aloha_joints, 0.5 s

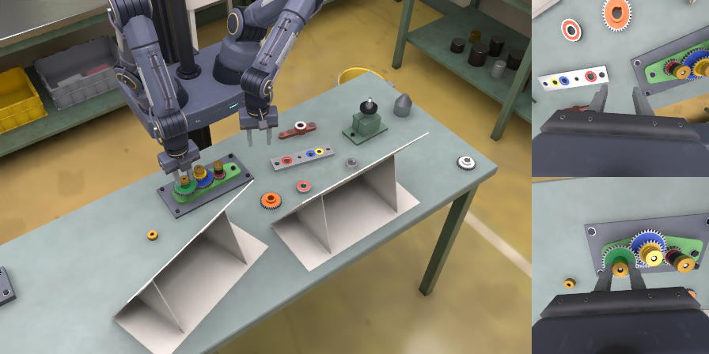R joints -26 33 -38 119 0 31 173, 388 -236 935, 0 0 -100, -2 100 0, 29. L joints -3 48 37 101 -50 62 -141, 423 12 982, 0 0 -100, -47 -89 0, 45. Torso joints 581. Base. Camera 1388 -551 2091, -56 34 -75, 54 84 -3
[-0.053, 0.835, 0.641, 1.762, -0.878, 1.091, -2.467, 0.41, -0.463, 0.579, -0.659, 2.082, -0.007, 0.543, 3.024, 0.26, 0.581, 0.000, 0.000, 0.000]

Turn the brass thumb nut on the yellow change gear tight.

[-0.053, 0.833, 0.641, 1.763, -0.878, 1.090, -2.466, 0.41, -0.550, 0.629, -0.777, 2.081, 0.160, 0.544, 3.031, 0.43, 0.581, 0.000, 0.000, 0.000]
